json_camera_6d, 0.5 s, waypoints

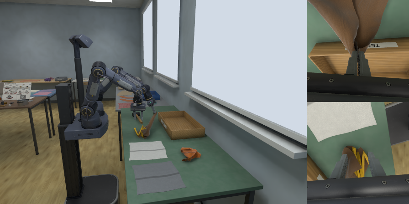R -116 129 1453, 1 94 35, -100 -2 7, 42. L 10 88 1675, 36 90 24, -1 -25 97, 2. Base. Camera 688, 0 -97 -25
{"right": {"position": [-0.116, 0.129, 1.453], "rotation": [-0.070, 0.347, -0.935, -0.997, -0.020, 0.068], "gripper": 0.042}, "left": {"position": [0.010, 0.088, 1.675], "rotation": [-0.933, 0.350, 0.086, -0.006, -0.253, 0.967], "gripper": 0.002}, "base": [0.000, 0.000, 0.000]}

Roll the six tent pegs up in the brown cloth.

{"right": {"position": [-0.116, 0.129, 1.453], "rotation": [-0.070, 0.347, -0.935, -0.997, -0.019, 0.068], "gripper": 0.042}, "left": {"position": [-0.005, 0.068, 1.665], "rotation": [-0.920, 0.384, 0.078, -0.024, -0.254, 0.967], "gripper": 0.006}, "base": [0.000, 0.000, 0.000]}
